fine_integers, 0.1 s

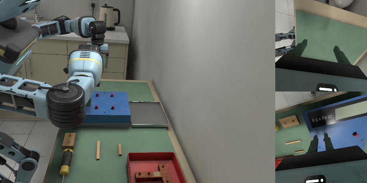R 428 -65 917, 0 1 -100, 2 100 1, 22. L 459 319 940, 1 0 -100, 100 -1 1, 90. Base. Camera 468 -926 1393, 17 88 -43, 99 -14 9
42828,-6457,91707,249,31396,150,2165,45897,31863,94035,22320,22034,118,9008,0,0,0

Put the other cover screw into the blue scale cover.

40603,-11378,91307,242,31465,96,2165,45893,31860,94041,22324,22039,128,9008,5,-7,-1
